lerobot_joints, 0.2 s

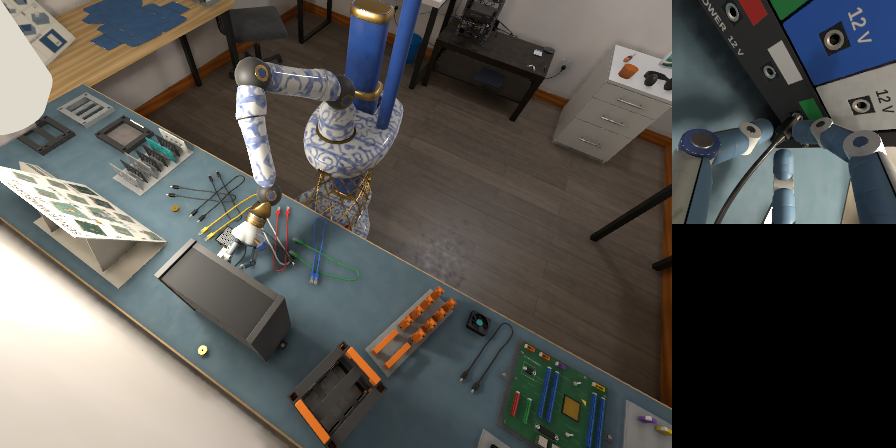R joints 34 59 43 106 25 -40 9, 721 -27 65, 85 -7 -53, 19 -89 42, 21, tips 0 -19 147, 14 8 145, -17 9 146. Torso joints 515. Base. Camera 946 373 953, -49 -18 -85, -44 89 7
{"j1.pos": 34.3, "j2.pos": 58.6, "j3.pos": 43.3, "j4.pos": 106.2, "j5.pos": 24.5, "j6.pos": -40.5, "j7.pos": 8.7, "grip.pos": 14, "thumb_x.pos": 0.0, "thumb_y.pos": -19.2, "thumb_z.pos": 146.5, "index_x.pos": 14.3, "index_y.pos": 8.4, "index_z.pos": 145.3, "middle_x.pos": -16.8, "middle_y.pos": 9.0, "middle_z.pos": 146.1, "t1.pos": 515.1, "forward.pos": 0.0, "left.pos": 0.0, "turn_left.pos": 0.0}

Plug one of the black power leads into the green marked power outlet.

{"j1.pos": 34.3, "j2.pos": 58.6, "j3.pos": 43.3, "j4.pos": 106.2, "j5.pos": 24.6, "j6.pos": -40.5, "j7.pos": 8.7, "grip.pos": 16, "thumb_x.pos": 0.0, "thumb_y.pos": -20.2, "thumb_z.pos": 146.5, "index_x.pos": 16.9, "index_y.pos": 9.6, "index_z.pos": 146.2, "middle_x.pos": -16.9, "middle_y.pos": 9.5, "middle_z.pos": 146.1, "t1.pos": 515.1, "forward.pos": 0.0, "left.pos": 0.1, "turn_left.pos": 0.0}
